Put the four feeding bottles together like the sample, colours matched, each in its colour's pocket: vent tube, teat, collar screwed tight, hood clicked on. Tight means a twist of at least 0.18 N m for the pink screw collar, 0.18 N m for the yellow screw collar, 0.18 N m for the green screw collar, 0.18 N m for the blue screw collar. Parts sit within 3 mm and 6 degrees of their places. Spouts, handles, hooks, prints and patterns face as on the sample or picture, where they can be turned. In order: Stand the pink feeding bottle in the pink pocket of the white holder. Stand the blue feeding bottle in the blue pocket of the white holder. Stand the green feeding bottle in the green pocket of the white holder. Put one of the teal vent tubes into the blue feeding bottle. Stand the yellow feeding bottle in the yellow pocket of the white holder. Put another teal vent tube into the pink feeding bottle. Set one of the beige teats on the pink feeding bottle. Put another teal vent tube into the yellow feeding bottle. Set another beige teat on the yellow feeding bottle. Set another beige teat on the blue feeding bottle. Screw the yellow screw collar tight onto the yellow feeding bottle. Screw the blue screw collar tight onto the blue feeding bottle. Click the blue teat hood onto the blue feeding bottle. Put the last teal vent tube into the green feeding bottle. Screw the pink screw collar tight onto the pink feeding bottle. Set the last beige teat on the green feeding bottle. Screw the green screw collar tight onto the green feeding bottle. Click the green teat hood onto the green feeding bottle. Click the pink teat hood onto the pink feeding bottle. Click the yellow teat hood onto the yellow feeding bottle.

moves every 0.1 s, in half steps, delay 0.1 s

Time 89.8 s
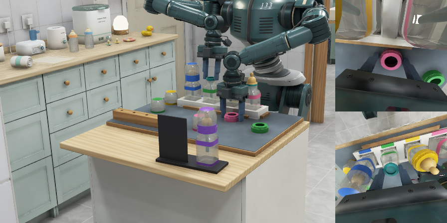C517 R540617725491599488581500441039e488544776 L558645684500600500573500432068e628564675

R500508500500500500511 L500500500500500500484
hold
hold
hold
R498504499501498498500 L498500499
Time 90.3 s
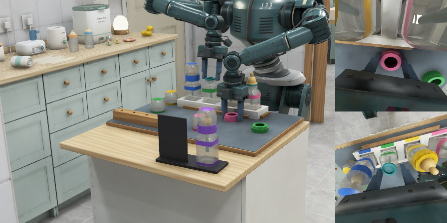C517 R540617724490599488581501441050e489544776 L558645684500600499573500432057e628564675

R497484496500488500500
R493462492499478502488 L498494499
R483458476498470504500 L502470501
R471472459500466504500 L504440502500498500500
R463492448500464504500 L509416504501496498500
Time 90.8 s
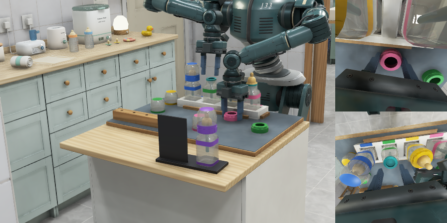C517 R536610720491599487591503459038e488542777 L558639684500600499574500432057e629561675

R463508444500462504500 L513400509501494498500
R463514444498462504500 L522396515
R464514447497464505500 L528398520500496500500
R464514447497464505500 L533400523501494498500
R465514445497464505500 L536400522501494498500
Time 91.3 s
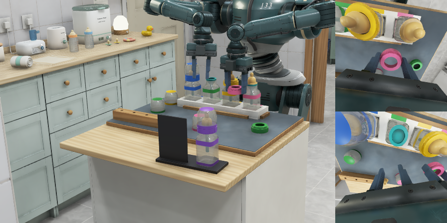C517 R527612707492598484599506489038e489547775 L563615688500600499576500435057e637547675

R463514444497464505500 L537402525501496498500
R462514446497462505500e508512484 L539402526500496500500e536448513
R464514447496462505500 L540404526500496500500
R464514447496464505500 L540418528501494498500
R465514445496464505500 L532484522501494498500
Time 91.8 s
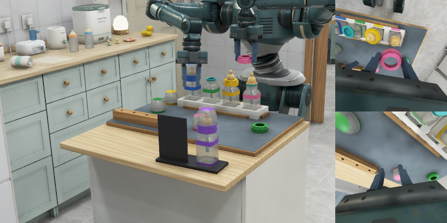C517 R517616692494598480597510522038e491551770 L574588695499600499579500439057e647535678

R463514444496462505500 L520556514
R463514444496462503500 L512598508503496499500
R465516445496464503500 L504602502
R465514445494464504500 L500586500
R464516447494464504500 L500562500
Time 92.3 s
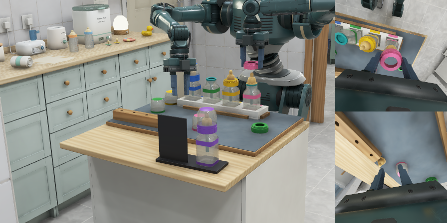C517 R508620677499597476584513553038e497558763 L578605698501600500581500442057e648544675

R465522449494464504500 L500532500
R471530455495464502500
R480538468495470502500
R488542483496480503500
R494528495497490501500
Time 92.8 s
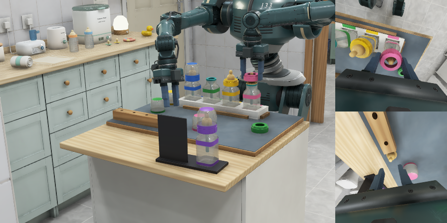C517 R501628666506596473564517575038e506567754 L578611698500600500581500442057e648546674

R498510499499496502500
hold
hold
L500506500
L499512502e500496500
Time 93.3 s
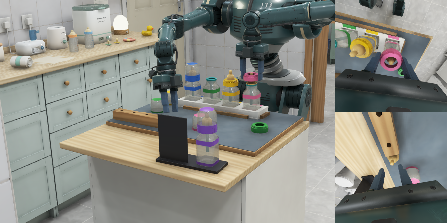C517 R500630666506596473561518577038e506568754 L578611698500600500581500442057e648546674

L501518503
L502520501
L500520500
L500518500
L500512500
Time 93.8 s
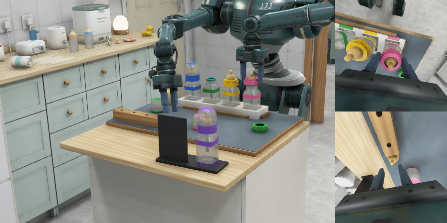C517 R500630666506596473561518577038e506568754 L578616698500600500581500442057e647548674

L500508500499504502500
L500508500500530500500
L500504500500562500500
L500502500500588500500
L500502500500604500500
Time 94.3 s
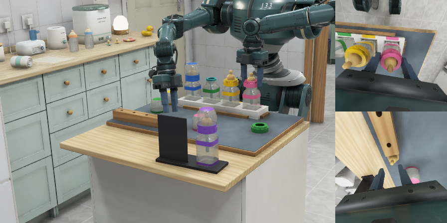C517 R500630666506596473561518577038e506568754 L578617698500600500553500415057e647549674

L500502500500612500500e500502500
L500502500500612500500
L498502499500612500500
L498504499500612500500
L498504499501612503500e503506499
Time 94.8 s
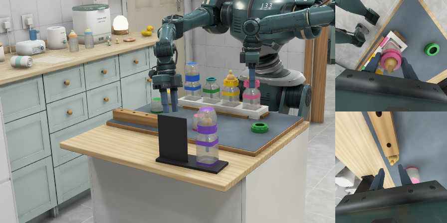C517 R500630666506596473561518577038e506568754 L578617698501600500465500406057e647551674

L500504500501612503500
L500504500499612502500
L499502502500612500500
L497502501500612500500e496504500
L497504501500612500500
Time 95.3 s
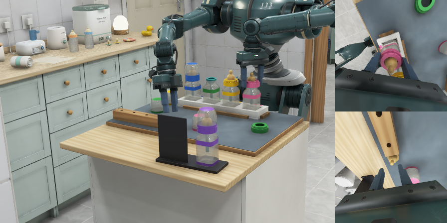C517 R500630666506596473561518577038e506568754 L578617698500600500402500481057e647552673

L499504502499612502500
L499502502499612502500e500504500
L499502502500610500500
L499504502500612500500
L499504502502612501500e500504500
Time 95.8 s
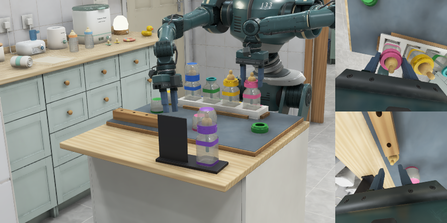C517 R500630666506596473561518577038e506568754 L578618698500600499440501580057e647553673

L499504502502608501500
L499502502502596501500
L499502502502580501510
L499502502502548501509
hold
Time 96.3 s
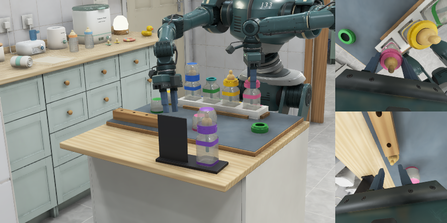C517 R500630666506596473561518577038e506568754 L577618698500600500511500599061e647554673

hold
L501500498500500500500
hold
hold
hold
L500500500500468500500
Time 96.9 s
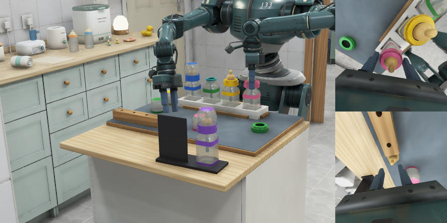C517 R500630666506596473561518577038e506568754 L577618698500600500514500599066e647554673

L500500500500436500500e499490502
L500500500500412500500
L499500502500400500500
L499500502502392501500
L500500500502390501500
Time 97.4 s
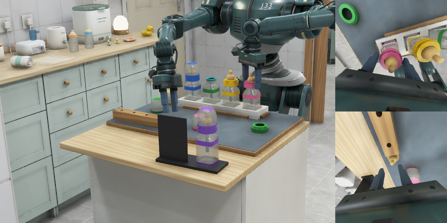C517 R500630666506596473561518577038e506568754 L577618698500600500439500579066e647553673

L500500500500392500500e500494500
L500500500500392500500
L500500500500392500500
L502500501502392501500e499496502
L500500500502392501500
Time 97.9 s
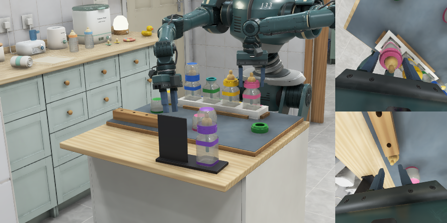C517 R500630666506596473561518577038e506568754 L577618698500600500400500492066e647552673

L500500500500390500500
L500500500501390498500e497492501
L500498500501392498500
L500498500500392500500
L500500500500392500500
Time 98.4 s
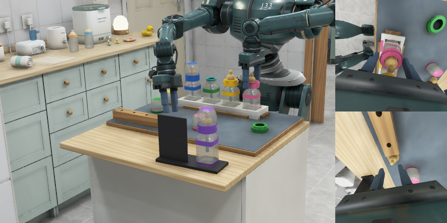C517 R500630666506596473561518577038e506568754 L577618698500600500453500412066e647551674

L500500500500392500500e500496500
L500500500500392500500
L500500500500392500500e502490501
L500500500500390500500
L500500500500390500500
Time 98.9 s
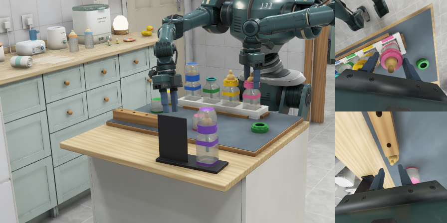C517 R500630666506596473561518577038e506568754 L577618698500600500557500418066e647549674

L500500500500392500500
L501500498500392500500e502492501
L500500500500392500500
L500500500500392500500
L500500500500392500500
